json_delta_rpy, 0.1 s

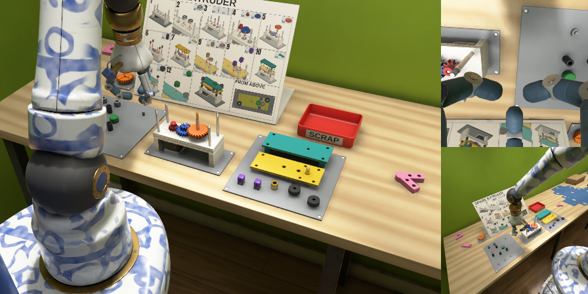R 471 109 119, 3 0 -100, 55 83 2, 23, tips 0 -22 130, 16 9 130, -16 9 130. Base. Camera -343 -363 694, 75 25 -62, 31 -95 -1

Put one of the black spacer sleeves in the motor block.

{"arm": {"position": {"x": 2.6, "y": 19.2, "z": -11.3}, "rotation": {"roll": 0.2, "pitch": 0.3, "yaw": -2.6}, "grip": 0.19, "thumb": {"thumb_x": 0.0, "thumb_y": -0.4, "thumb_z": 1.3}, "index": {"index_x": 4.1, "index_y": 3.1, "index_z": 2.0}, "middle": {"middle_x": -5.1, "middle_y": 2.7, "middle_z": 2.0}}}
